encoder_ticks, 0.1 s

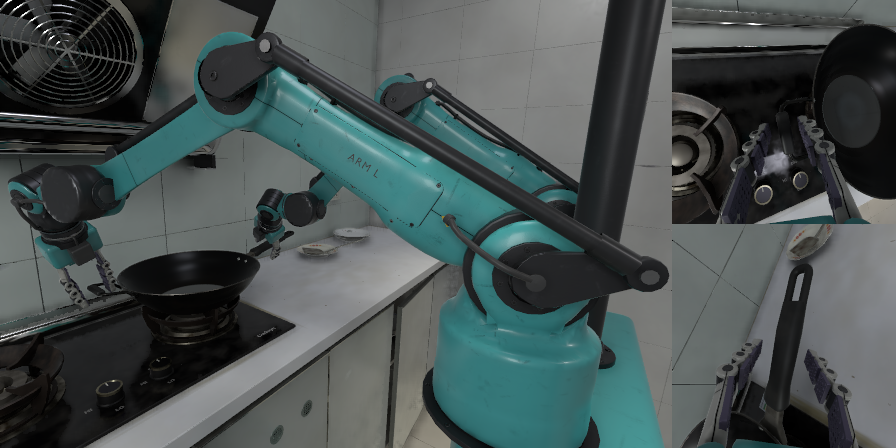R joints -11 55 136 -41 59 -64, 797 -180 156, 61 -46 -65, -77 -12 -63, 65. L joints 17 60 115 25 76 -16, 794 302 162, 34 -32 -88, 0 -94 34, 42. Torso joints 219. Camera -8 559 458, 57 -79 -20, -81 -59 2
1926,2678,3595,1576,2720,1318,65,2240,2735,3362,2328,2917,1861,42,219

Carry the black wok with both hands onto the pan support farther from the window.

1926,2675,3593,1577,2721,1317,69,2240,2733,3362,2329,2917,1860,42,219
